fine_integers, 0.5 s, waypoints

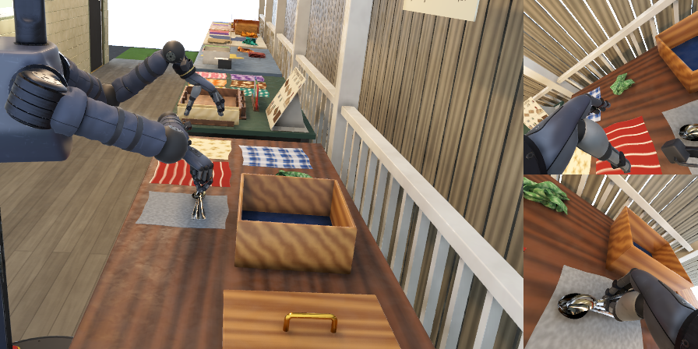R 509 110 66, 0 0 -100, 82 -57 0, 0, tips 16 44 124, 23 52 125, 6 52 125, -10 41 60, -21 41 54. L 555 302 262, 0 0 -100, -100 0 0, 96, tips 15 12 123, 21 -106 124, 4 -106 125, -13 -107 122, -28 -104 102. Base. Camera 152 -1453 686, 32 89 -33, 95 -31 8
50850,11031,6628,27791,14635,-90,0,1553,4386,12355,2340,5237,12494,600,5185,12482,-1038,4146,5966,-2140,4066,5416,55490,30209,26193,22209,-22207,1,9600,1509,1202,12308,2107,-10567,12423,401,-10620,12530,-1251,-10690,12154,-2810,-10438,10221,0,0,0

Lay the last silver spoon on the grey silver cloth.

50570,10674,5244,27523,15116,-116,0,1535,4757,12261,2310,5134,12436,588,5004,12396,-973,4166,5920,-2087,4070,5414,55495,30186,26197,22211,-22209,0,9600,1510,1202,12308,2107,-10567,12423,401,-10620,12530,-1250,-10690,12154,-2810,-10438,10221,7,0,1
